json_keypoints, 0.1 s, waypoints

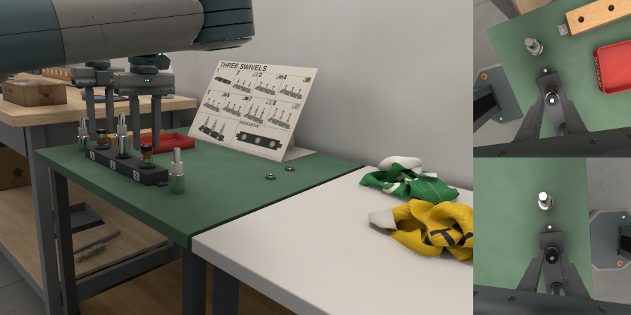R 497 -133 89, 0 0 -100, -98 20 0, 34. L 482 86 88, -1 0 -100, 99 -13 -1, 34. Base. Camera 47 -940 323, 65 71 -28, 74 -67 4
{"right": {"points": [496.2, -133.1, 208.6, 523.2, -138.1, 88.7, 470.2, -127.5, 88.5]}, "left": {"points": [482.4, 86.0, 207.6, 508.4, 82.6, 87.4, 454.7, 89.4, 87.8]}, "base": [0.0, 0.0, 0.000]}

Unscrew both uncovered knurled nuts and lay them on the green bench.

{"right": {"points": [496.4, -133.1, 207.5, 508.7, -157.4, 87.6, 484.7, -109.1, 87.5]}, "left": {"points": [482.1, 85.9, 207.4, 495.3, 63.0, 87.3, 467.9, 109.6, 87.6]}, "base": [0.3, -0.8, -0.001]}
